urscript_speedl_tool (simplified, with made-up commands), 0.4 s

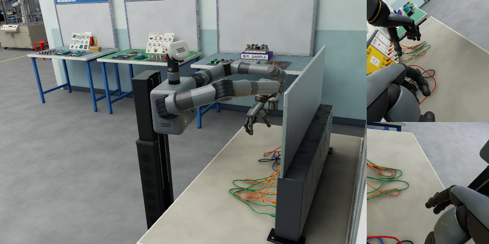R 347 723 1585, 27 94 -20, -94 21 -27, 90, tips 17 -6 124, 28 100 125, 6 100 125, -13 40 67. L 465 731 1822, 0 100 1, 42 0 91, 14, tips 17 -25 108, 26 -67 109, 6 -43 75, -13 -40 66. Base. Camera 921, -2 39 92, 100 6 0

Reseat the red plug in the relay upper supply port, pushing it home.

halt
